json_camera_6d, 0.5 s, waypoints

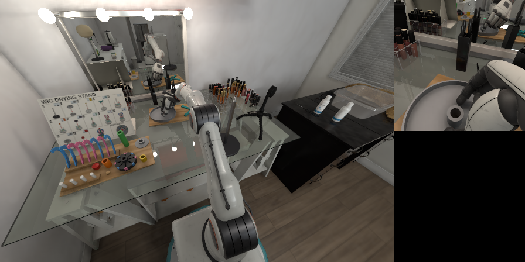R -260 -151 1022, -47 74 48, -35 -66 67, 31, tips 22 30 176, 21 103 178, 9 62 106, -14 57 94, -30 55 84. Base. Camera 632, 0 -72 -69
{"arm": {"position": [-0.260, -0.151, 1.022], "rotation": [-0.813, -0.145, -0.564, -0.347, -0.657, 0.669], "gripper": 0.031, "thumb": [0.022, 0.030, 0.176], "index": [0.021, 0.103, 0.178], "middle": [0.009, 0.062, 0.106], "ring": [-0.014, 0.057, 0.094], "little": [-0.030, 0.055, 0.084]}, "base": [0.000, 0.000, 0.000]}

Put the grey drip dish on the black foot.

{"arm": {"position": [-0.261, -0.149, 1.023], "rotation": [-0.813, -0.144, -0.564, -0.347, -0.658, 0.668], "gripper": 0.021, "thumb": [0.021, 0.036, 0.176], "index": [0.022, 0.093, 0.178], "middle": [0.009, 0.062, 0.106], "ring": [-0.014, 0.057, 0.094], "little": [-0.029, 0.055, 0.084]}, "base": [0.000, 0.000, 0.000]}
